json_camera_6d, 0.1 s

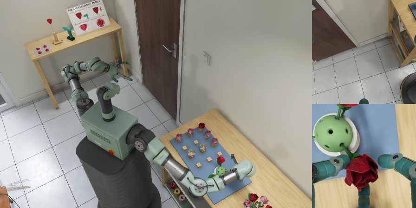R 482 422 1651, 1 34 94, 99 13 -5, 46, tips 0 -31 147, 26 15 146, -27 16 147. L -216 -201 1832, 65 18 74, 59 49 -65, 142, tips 0 82 147, 71 -41 147, -71 -41 147. Base. Camera 1708, -4 -67 -74
{"right": {"position": [0.482, 0.422, 1.651], "rotation": [0.136, -0.933, 0.333, 0.991, 0.126, -0.051], "gripper": 0.046, "thumb": [0.000, -0.031, 0.147], "index": [0.026, 0.015, 0.146], "middle": [-0.027, 0.016, 0.147]}, "left": {"position": [-0.216, -0.201, 1.832], "rotation": [0.476, -0.855, -0.207, 0.590, 0.485, -0.645], "gripper": 0.142, "thumb": [0.000, 0.082, 0.147], "index": [0.071, -0.041, 0.147], "middle": [-0.071, -0.041, 0.147]}, "base": [0.000, 0.000, 0.000]}

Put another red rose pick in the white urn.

{"right": {"position": [0.475, 0.423, 1.660], "rotation": [0.137, -0.934, 0.329, 0.991, 0.128, -0.050], "gripper": 0.043, "thumb": [0.000, -0.029, 0.147], "index": [0.025, 0.015, 0.146], "middle": [-0.025, 0.015, 0.146]}, "left": {"position": [-0.216, -0.201, 1.832], "rotation": [0.475, -0.855, -0.208, 0.590, 0.485, -0.645], "gripper": 0.142, "thumb": [0.000, 0.082, 0.147], "index": [0.071, -0.041, 0.147], "middle": [-0.071, -0.041, 0.147]}, "base": [0.000, 0.000, 0.000]}
